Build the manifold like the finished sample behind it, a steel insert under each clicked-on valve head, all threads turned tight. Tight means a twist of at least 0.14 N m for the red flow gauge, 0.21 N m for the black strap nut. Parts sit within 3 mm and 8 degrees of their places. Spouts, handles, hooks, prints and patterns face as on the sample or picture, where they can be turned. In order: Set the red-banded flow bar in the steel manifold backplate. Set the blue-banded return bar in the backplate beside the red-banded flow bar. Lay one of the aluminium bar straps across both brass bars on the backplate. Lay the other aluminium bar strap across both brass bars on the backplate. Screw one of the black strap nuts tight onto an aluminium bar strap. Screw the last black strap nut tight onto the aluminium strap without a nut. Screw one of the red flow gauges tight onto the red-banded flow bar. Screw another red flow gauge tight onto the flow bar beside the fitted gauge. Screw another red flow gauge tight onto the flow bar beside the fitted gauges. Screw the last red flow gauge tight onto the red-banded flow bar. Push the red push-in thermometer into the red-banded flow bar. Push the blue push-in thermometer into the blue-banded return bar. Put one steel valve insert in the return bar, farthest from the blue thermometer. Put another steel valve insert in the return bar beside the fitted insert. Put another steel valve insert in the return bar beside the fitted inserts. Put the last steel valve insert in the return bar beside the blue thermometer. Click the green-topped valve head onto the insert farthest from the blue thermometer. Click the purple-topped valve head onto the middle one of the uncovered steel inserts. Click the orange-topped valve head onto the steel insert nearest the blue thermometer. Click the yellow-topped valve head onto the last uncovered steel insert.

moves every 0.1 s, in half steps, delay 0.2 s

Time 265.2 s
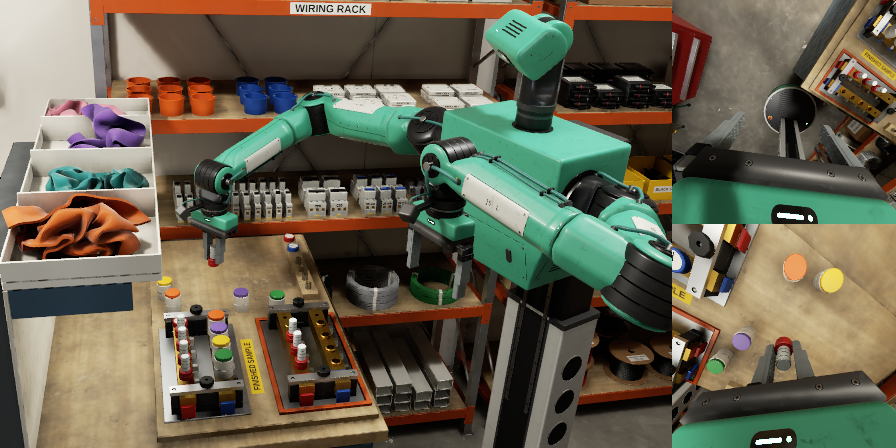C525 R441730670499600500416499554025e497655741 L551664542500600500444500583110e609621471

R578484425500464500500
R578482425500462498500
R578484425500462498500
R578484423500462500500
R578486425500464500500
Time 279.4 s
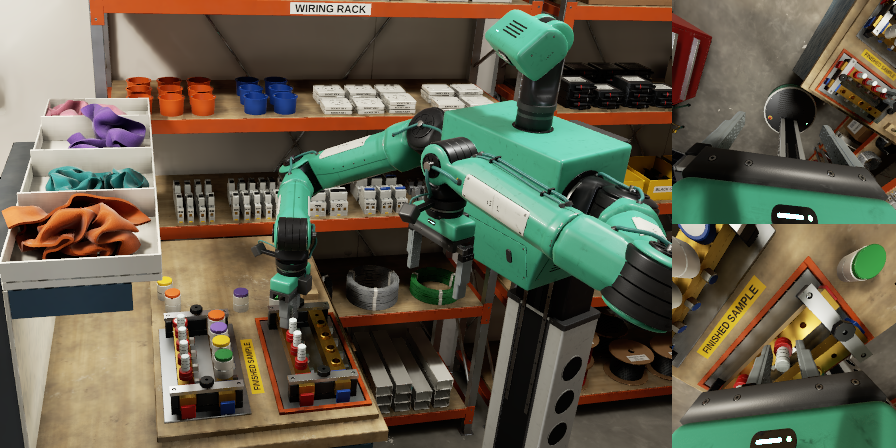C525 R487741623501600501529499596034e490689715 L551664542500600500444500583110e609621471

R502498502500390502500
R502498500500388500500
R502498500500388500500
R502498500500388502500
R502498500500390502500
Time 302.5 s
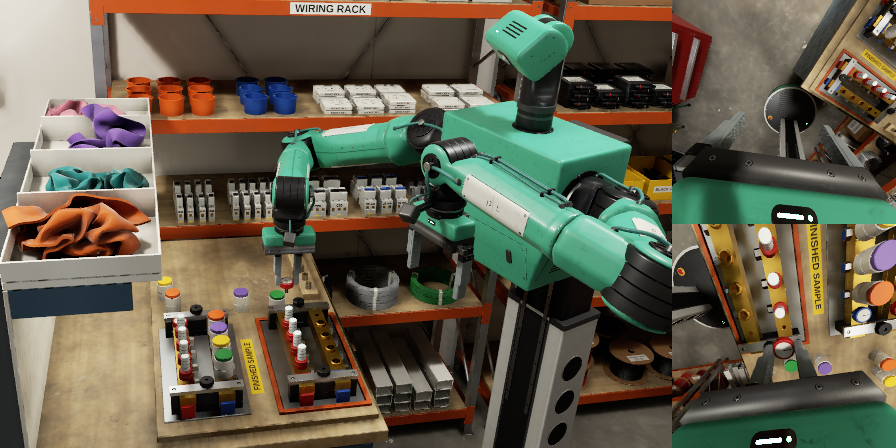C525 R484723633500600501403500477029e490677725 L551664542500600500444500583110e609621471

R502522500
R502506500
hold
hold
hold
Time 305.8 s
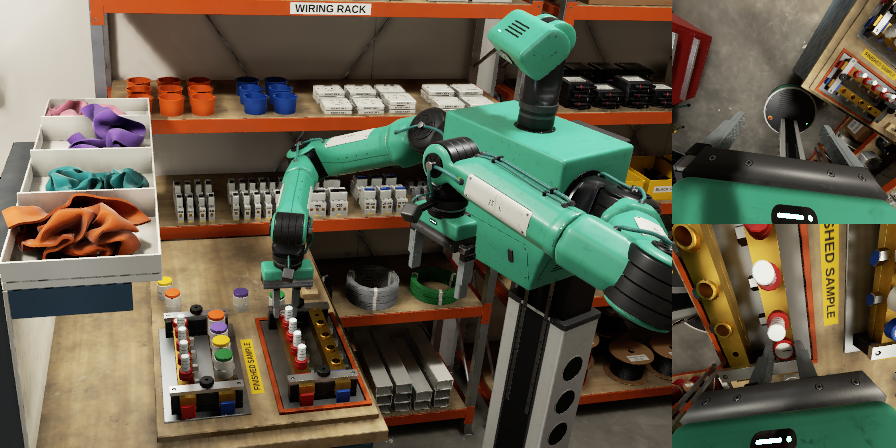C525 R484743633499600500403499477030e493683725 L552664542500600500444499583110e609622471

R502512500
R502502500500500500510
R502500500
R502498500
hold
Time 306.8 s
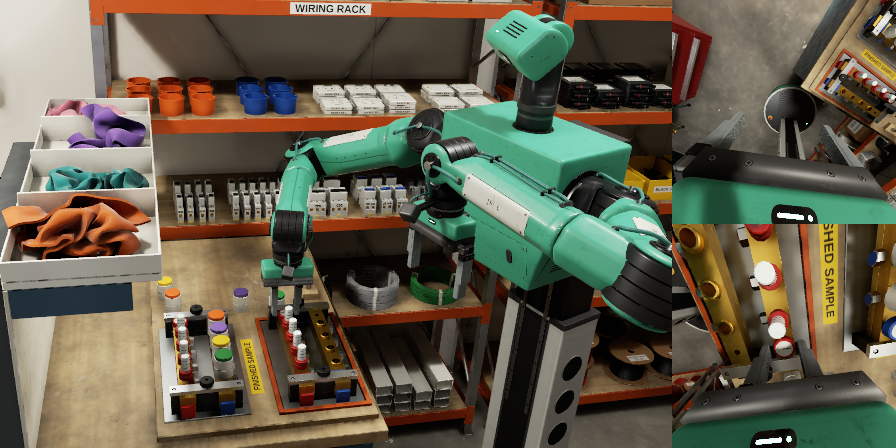C525 R484739633500600500403500477040e492682725 L551664542500600500444500583110e609621471

R502430500
R502450500
R502474500
hold
hold
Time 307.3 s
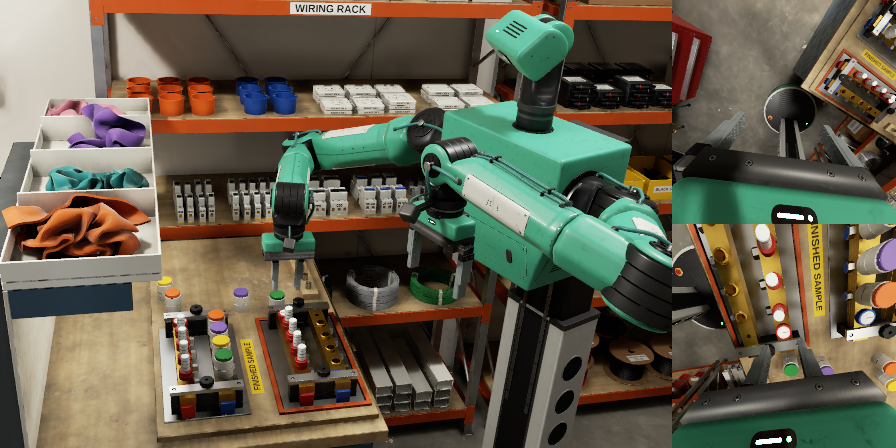C525 R484724633500600500403500477040e490677725 L551664542500600500444500583110e609621471

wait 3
R502500500 L504494501
Re502490500 L502486500e500486500
Re504482501 L502478500e500476500
R504500501e504480499 L504472501e500472500
R504502501e504480499 L504468501e500470500
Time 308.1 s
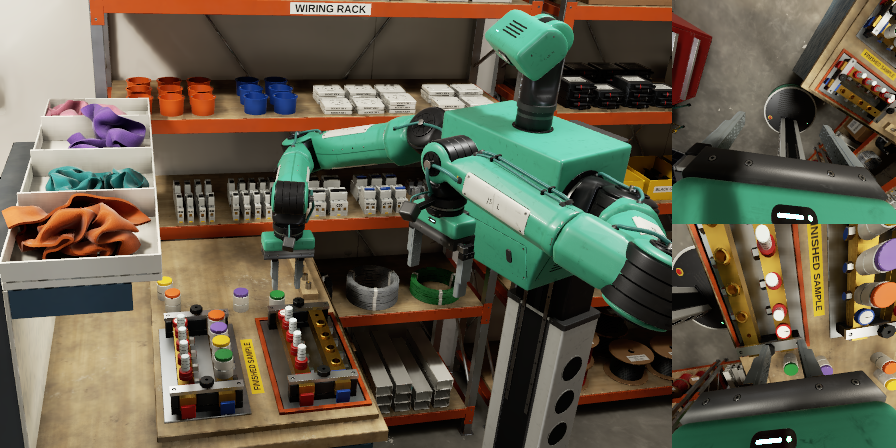C525 R484724633500600500403500477040e490675725 L551662542500600500444500583110e609618471

Re506476499 L502462500e498466500
Re506474499 L502462500e498464500
Re506476499 L504464501e500464500
Re504480499 L504464501e500468500
R502496500e505482497 L504468501e500472500
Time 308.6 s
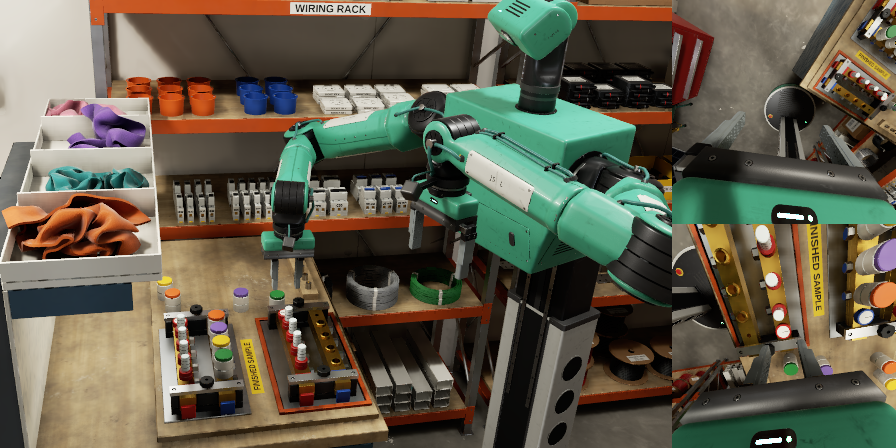C525 R484724633500600500403500477040e492670725 L551654542500600500444500583110e609611471

Re503486496 L502476500e500478500
L502484498
hold
hold
hold
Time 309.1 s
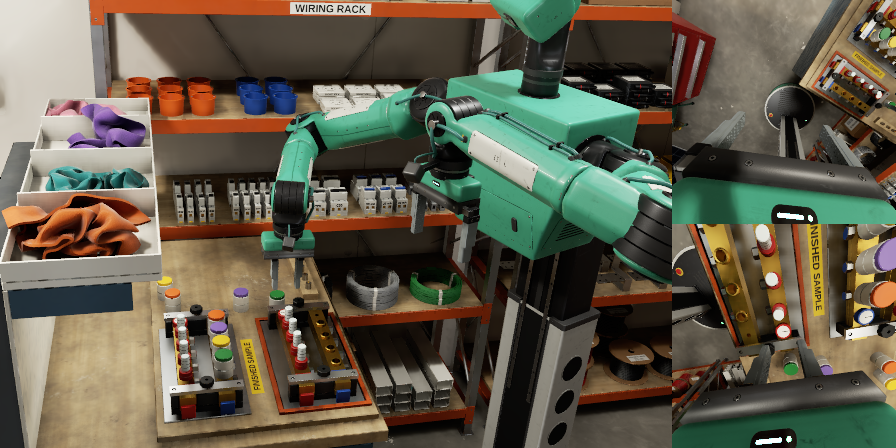C525 R484724633500600500403500477040e493665725 L551646542500600500444500583110e609604471

hold
R503498519498500500506
R504500543
R503504575 L504498503
R504510596
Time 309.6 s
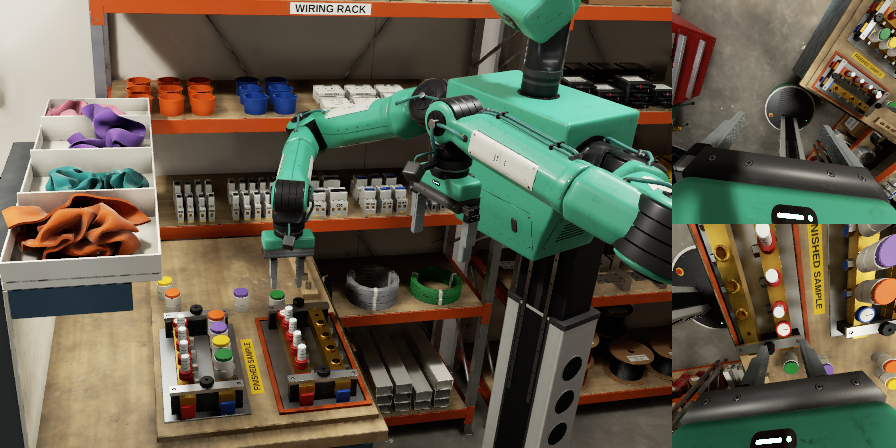C525 R484724637500600500403500477046e494662730 L551646542500600501444500583110e609604471

R504512608
R504512608
R502512607
R502512606
R502512606
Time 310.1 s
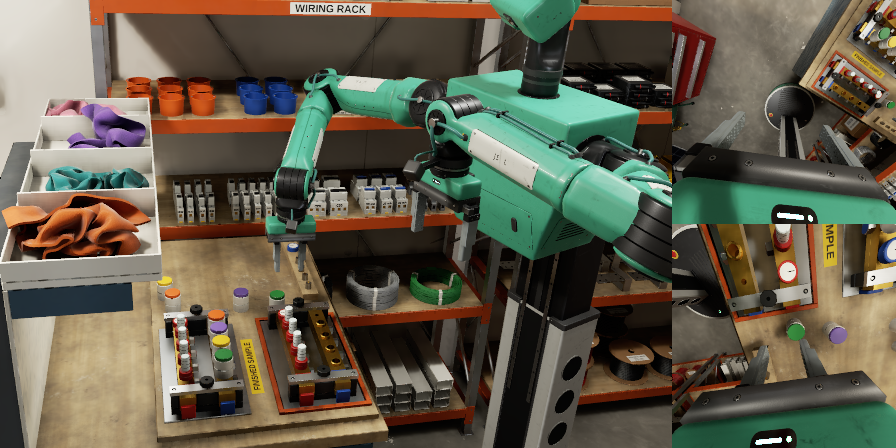C525 R484727662500600499403499477046e503642745 L551646542500600500444500583110e609604471

R502512606
R502512607
R504512608
R504512606
R504512606502502498500
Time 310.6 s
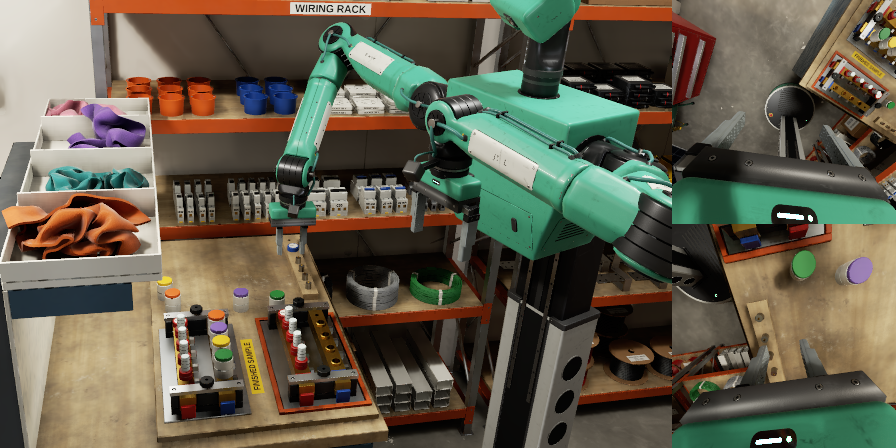C525 R484731694500600499403499477046e512610752 L551646542500600500444500583110e609604471

R502512606
R502512606500500500500
R503512604e510474500
R504512596
R502512569
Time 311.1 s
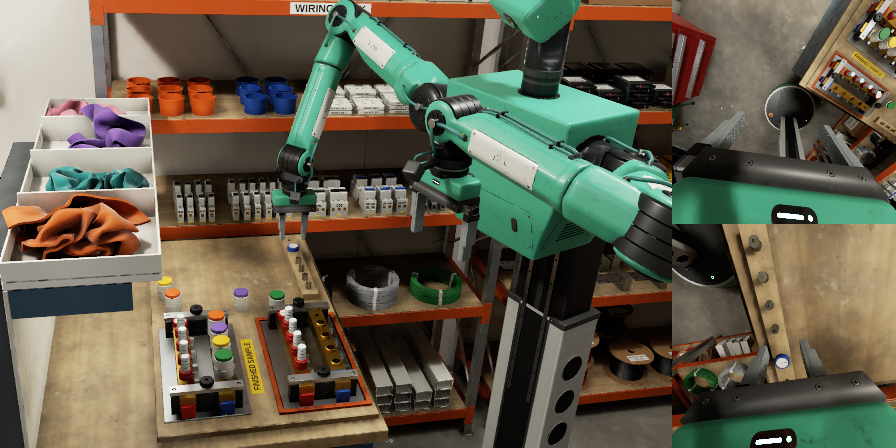C525 R484735719500600499403500478046e515599751 L551646542500600500444500583110e609604471

R504514541
R504508517
hold
hold
hold
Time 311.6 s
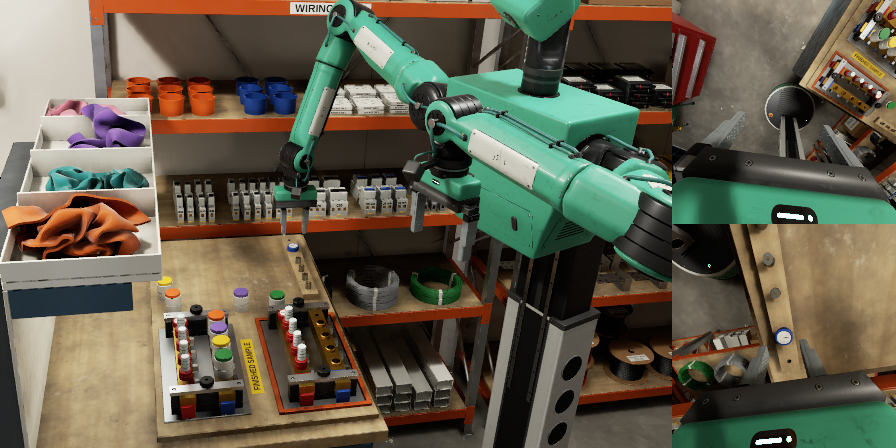C525 R485738733500600499403500478046e516597751 L551646542500600500444500583110e609604471

hold
hold
R502512500
R502528498
R504542499
R504546499
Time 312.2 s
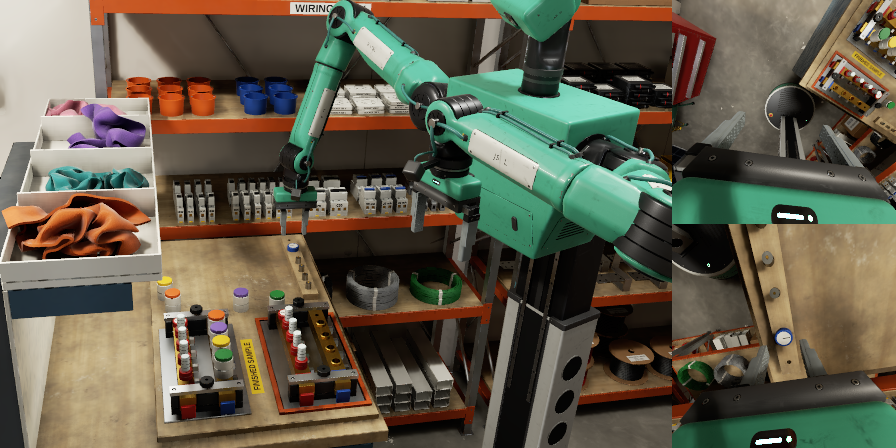C525 R485741733500600500403500478046e515600752 L551646542500600500444500583110e609604471

R504538501
R504524501
hold
hold
R502498498
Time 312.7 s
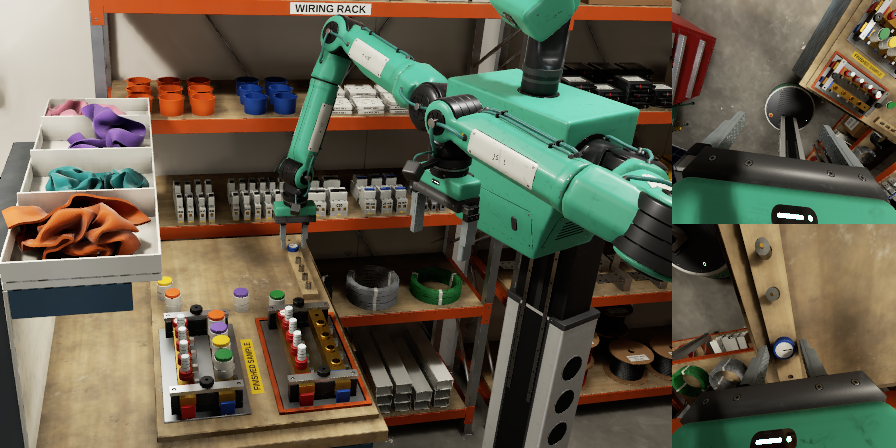C525 R485750733500600500403500478046e512608752 L551646542500600500444500583110e609604471

R502498498500500500460
R502498500500500500460
R502498500502500500467
hold
hold
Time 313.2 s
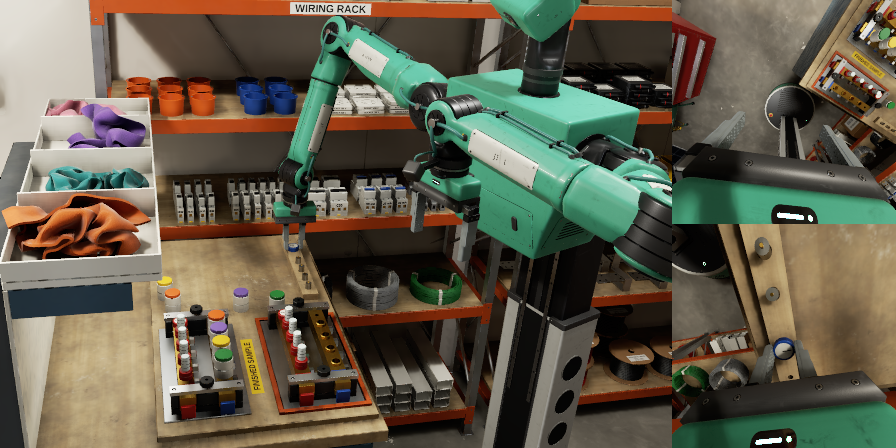C525 R485750733500600500403500478030e512608752 L551646542500600500444500583110e609604471

hold
R504482499
R504464499
R502438498
R503422492
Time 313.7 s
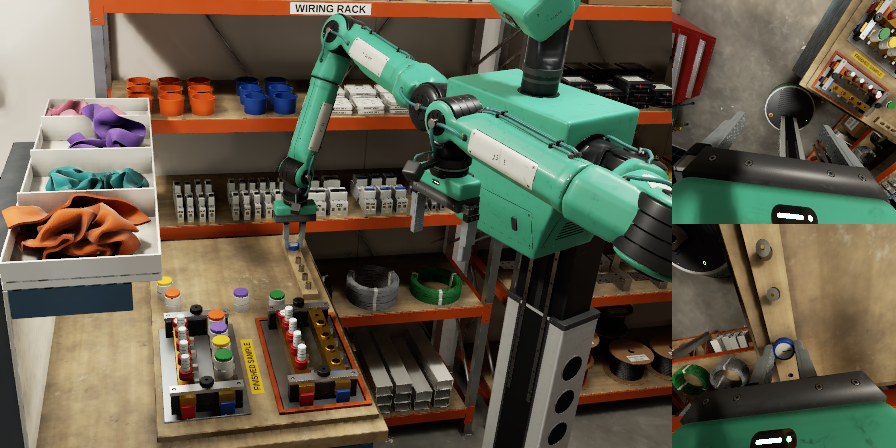C525 R485746733500600501403500478029e513605752 L551646542500600500444500583110e609604471

R509426469
R515442442
R519464416
R521482400498500500500
R522492396
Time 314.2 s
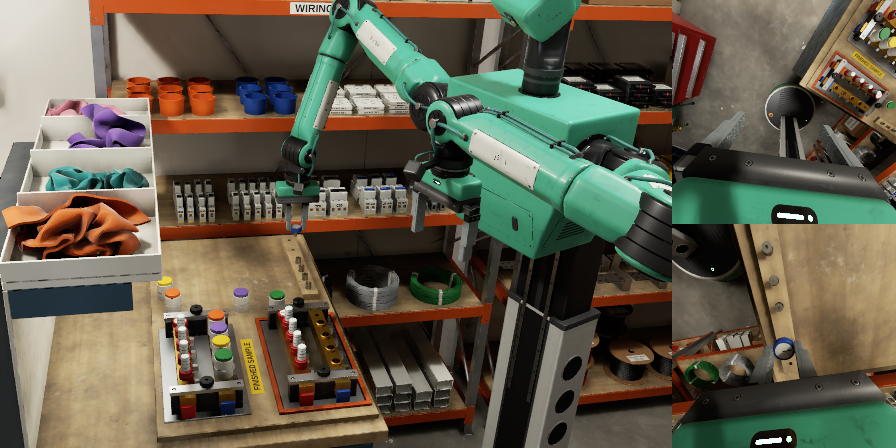C525 R487730721500600501403500478029e517593750 L551646542500600500444500583110e609604471

R522492396
R522490396
R524490396
R524490396
R522490396
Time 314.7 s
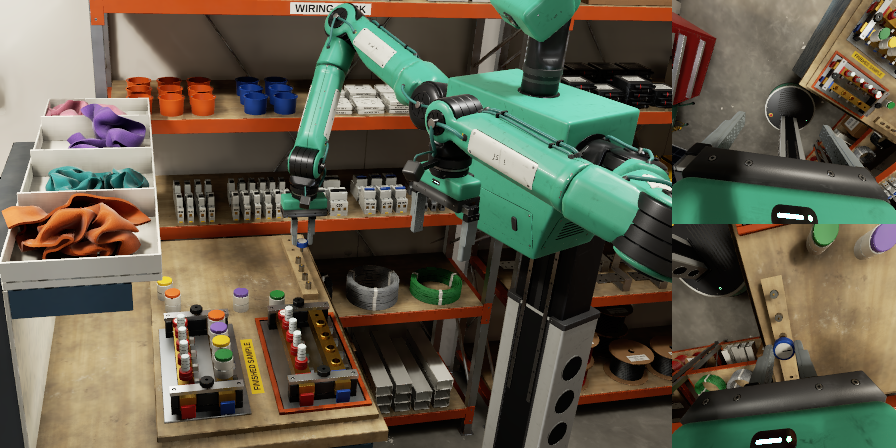C525 R491729696500600500403500478029e515601752 L551646542500600500444500583110e609604471

R522490396
R522492396
R522492396
R522492396
R524492396e464630444
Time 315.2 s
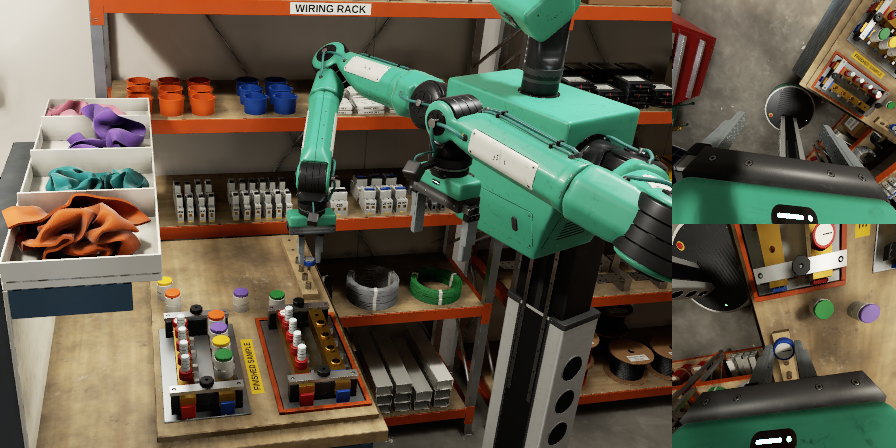C525 R497727668500600500402500478029e508626751 L551646542500600500444500583110e609604471

R524496396e462626428
R520508406
R518520422
R511530451
R507534481
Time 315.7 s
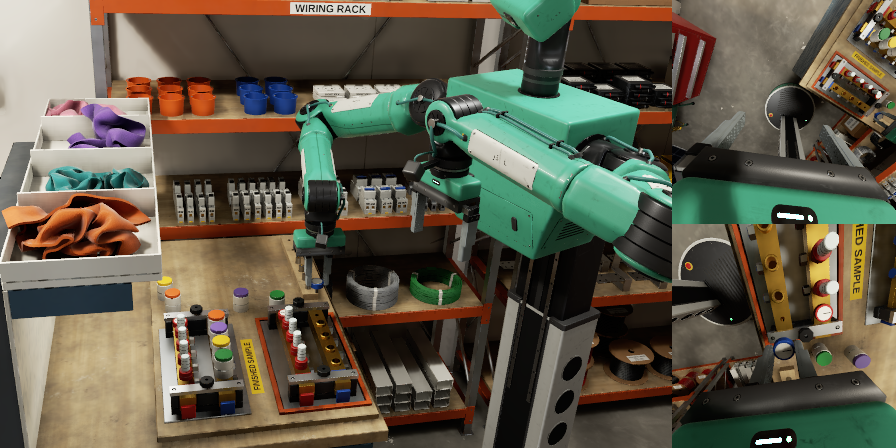C525 R502728640500600500403500478029e498664732 L551646542500600500444500583110e609604471

R505522497
hold
R502500500
hold
hold
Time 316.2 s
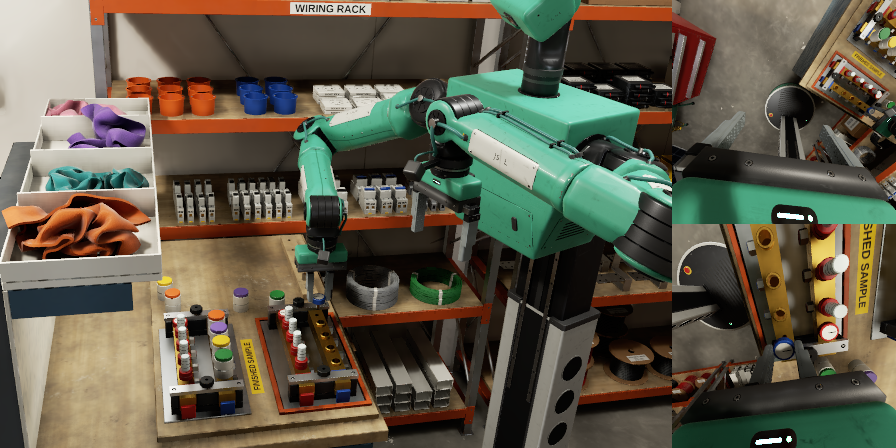C525 R503733637500600500403500478029e498669729 L551646542500600500444500583110e609603471

hold
hold
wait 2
R502508500
R500520500
R502522500
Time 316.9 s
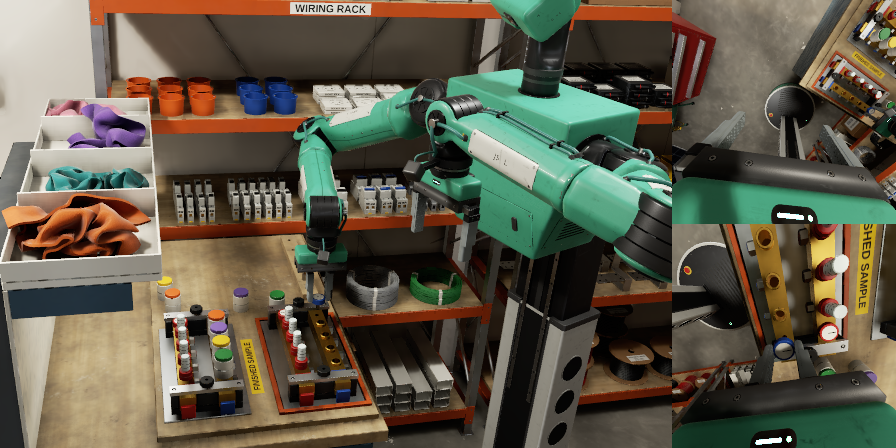C525 R503734637500600500403500478029e498669729 L551646542500600500444500583110e609604471

R502518500
R502514502
R502512500
R502506500
hold
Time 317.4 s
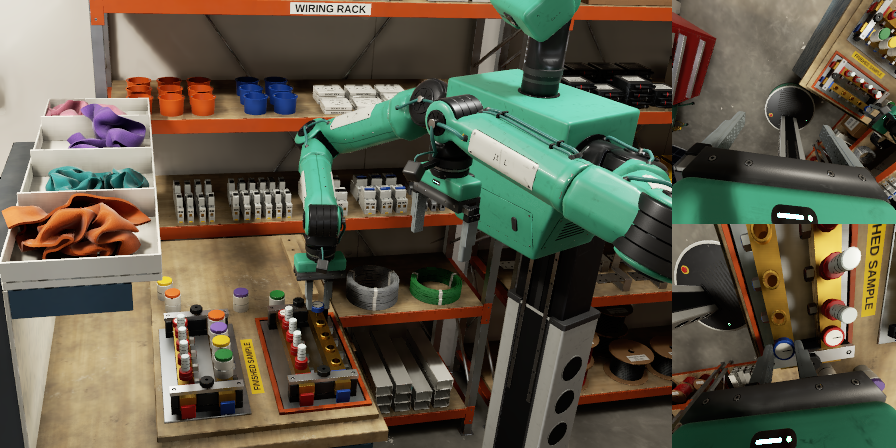C525 R502739637500600500403500478029e499670729 L551646542500600500444500583110e609604471

hold
R502510500
R502518500
R502524500
R502526500
R504528501
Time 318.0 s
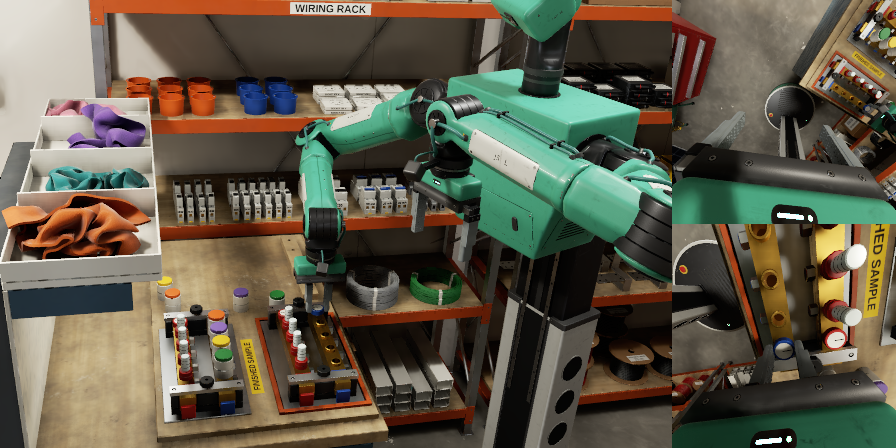C525 R502741637500600500403500478029e500672728 L551646542500600500444500583110e609604471

R504526501
R504528501
hold
hold
hold
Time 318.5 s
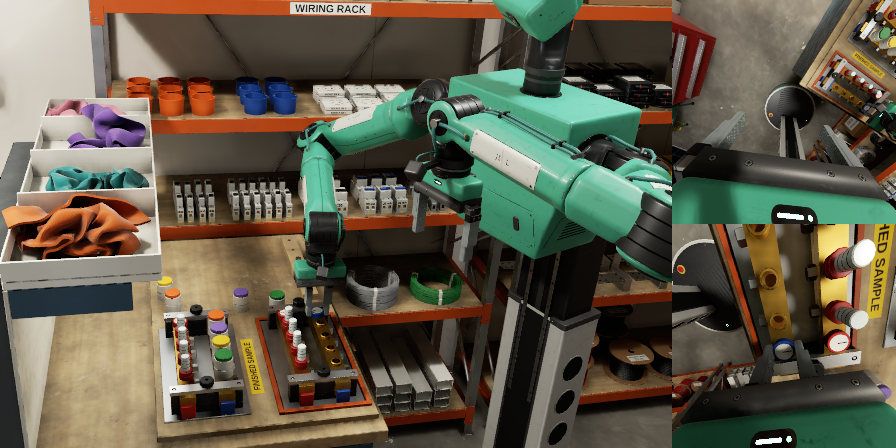C525 R502743637500600500403500478030e500672728 L551646542500600500444500583110e609604471

R502512500
R502502500500500500510
R502500500
hold
R504496501
R506492501
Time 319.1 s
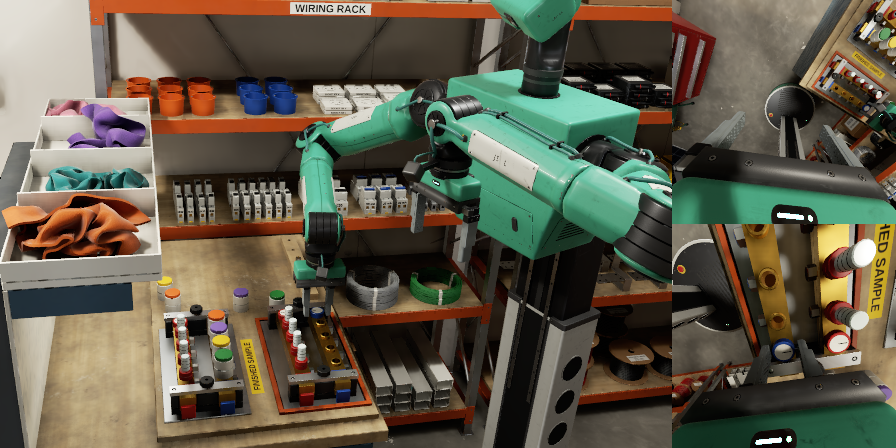C525 R502743637500600500403500478040e500672728 L551646542500600500444500583110e609604471

R504480501
R502466502
R498450516
R497444532500500500491
R495460560
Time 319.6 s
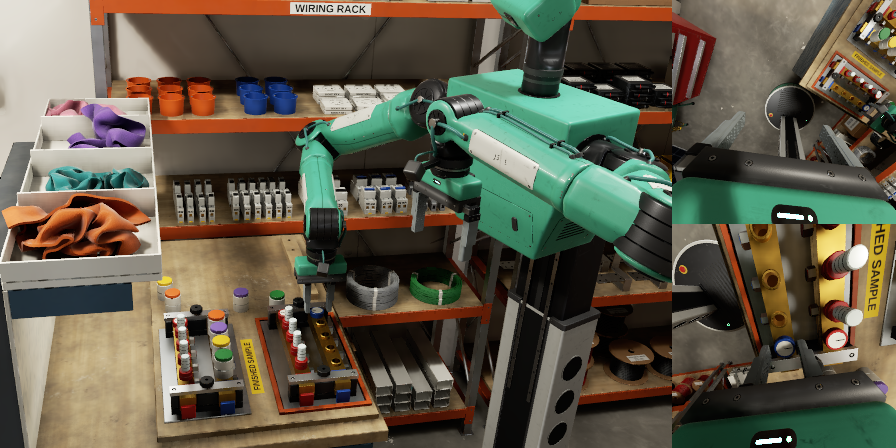C525 R503739637500600500403500478040e499671729 L551646542500600500444500583110e609603471

R492484582
R490500594
R492506594
R490512594
R490516592
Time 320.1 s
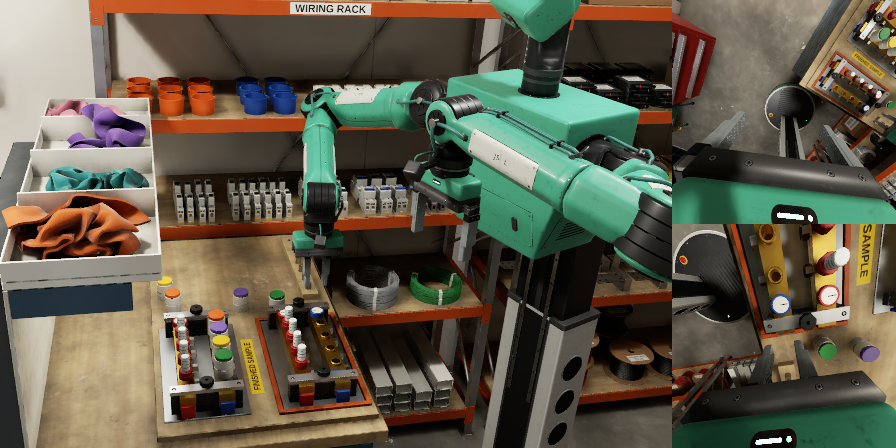C525 R500732656500600500403500478031e504644746 L551646542500600500444500583110e609604471

R491516588
R492514580
R496516556
R498516530
R500510512
